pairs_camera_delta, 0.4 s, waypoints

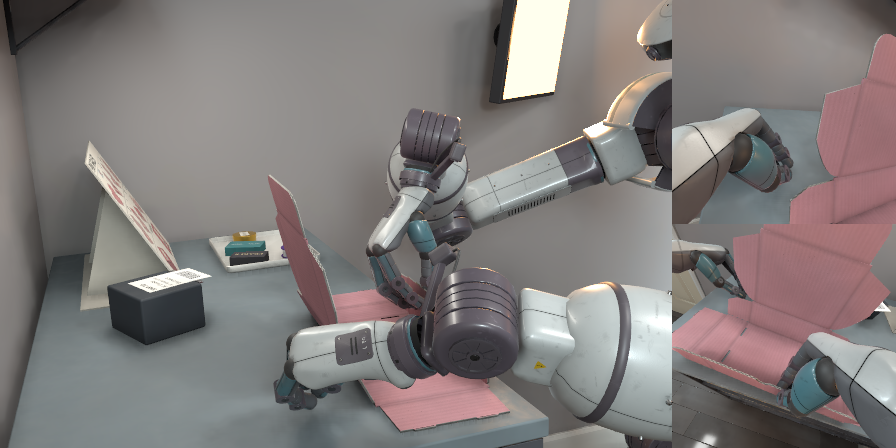R 133 112 1134, 39 92 3, -91 39 -14, 0, tips 20 49 153, 28 66 154, 6 69 153. L -27 194 885, -22 54 81, 97 3 24, 0, tips 21 -49 153, 30 -64 154, 6 -63 154. Base. Camera 1283, -5 -97 -22

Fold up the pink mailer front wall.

R: position x=+0 y=+5 z=+2 rotation rx=+0.0 ry=+0.5 rz=-0.4 thumb thumb_x=+5 thumb_y=+29 thumb_z=-13 index index_x=+1 index_y=-17 index_z=-8 middle middle_x=+0 middle_y=-8 middle_z=-3 | L: position x=+2 y=+1 z=+2 rotation rx=+0.1 ry=+0.0 rz=+0.1 thumb thumb_x=+1 thumb_y=-2 thumb_z=+0 index index_x=+0 index_y=+2 index_z=+0 middle middle_x=+0 middle_y=+1 middle_z=-1 | base forward=-1 left=+0 turn_left=+0.0
